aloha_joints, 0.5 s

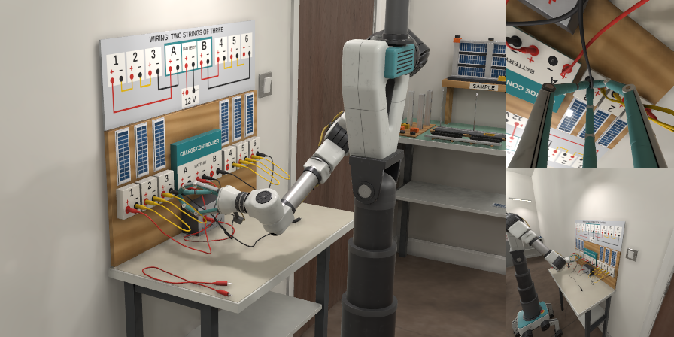R joints 39 28 -100 86 -54 -78 31, 617 -39 966, 100 1 -4, -1 100 1, 1, tips 0 -7 199, 8 6 200, -4 3 198. Torso joints 514. Base. Camera -625 1631 1631, 49 -83 -27, -86 -51 0
[0.687, 0.487, -1.753, 1.506, -0.946, -1.355, 0.549, 0.01, 0.000, -0.007, 0.199, 0.008, 0.006, 0.200, -0.004, 0.003, 0.198, 0.514, 0.000, 0.000, 0.000]

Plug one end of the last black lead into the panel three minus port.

[0.708, 0.478, -1.738, 1.458, -0.931, -1.313, 0.567, 0.00, 0.000, 0.001, 0.197, -0.003, -0.002, 0.196, 0.003, -0.002, 0.196, 0.514, 0.000, 0.000, 0.000]
